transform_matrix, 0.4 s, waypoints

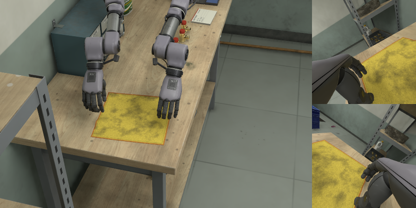R 610 -119 56, 1 12 -99, 100 2 1, 50, tips 15 14 124, 23 79 126, 5 79 125, -14 80 122, -35 80 109. L 610 120 55, 1 -12 -99, -100 2 -1, 50, tips 15 -14 124, 23 -79 126, 5 -79 125, -14 -80 122, -35 -80 109. Base. Camera 1872 329 1136, -76 -14 -63, -17 99 -2
right matrix: -0.020 1.000 0.007 0.610 0.993 0.019 0.118 -0.119 0.118 0.009 -0.993 0.056; gripper: 0.050; thumb: 0.015 0.014 0.124; index: 0.023 0.079 0.126; middle: 0.005 0.079 0.125; ring: -0.014 0.080 0.122; little: -0.035 0.080 0.109
left matrix: -0.017 -1.000 0.011 0.610 -0.993 0.016 -0.121 0.120 0.121 -0.013 -0.993 0.055; gripper: 0.050; thumb: 0.015 -0.014 0.124; index: 0.023 -0.079 0.126; middle: 0.005 -0.079 0.125; ring: -0.014 -0.080 0.122; little: -0.035 -0.080 0.109
base: 0.000 0.000 0.000

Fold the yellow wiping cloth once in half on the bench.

right matrix: -0.020 1.000 0.007 0.610 0.993 0.019 0.118 -0.114 0.118 0.009 -0.993 0.015; thumb: 0.015 0.015 0.124; middle: 0.005 0.080 0.125; little: -0.035 0.079 0.109
left matrix: -0.017 -1.000 0.011 0.610 -0.993 0.016 -0.121 0.122 0.121 -0.013 -0.993 0.015; gripper: 0.049; thumb: 0.015 -0.015 0.124; index: 0.023 -0.080 0.126; ring: -0.014 -0.079 0.122
